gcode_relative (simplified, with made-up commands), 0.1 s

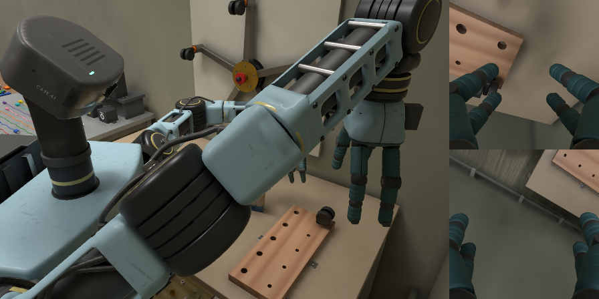R 474 35 459, 0 0 -100, 0 100 0, 112, tips 19 -66 131, 19 66 131, -19 66 131, -19 -66 131. L 449 556 153, 19 -3 -98, 11 99 -1, 51, tips 19 34 131, 19 -34 131, -19 -34 131, -19 34 131. Base. Camera 343 -362 715, -13 88 -46, 99 15 -1

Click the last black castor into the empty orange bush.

T2 G91 G1 X14.8 Y-15.6 Z-6.7 A-0.2 B-0.4 C-4.0 S52.1
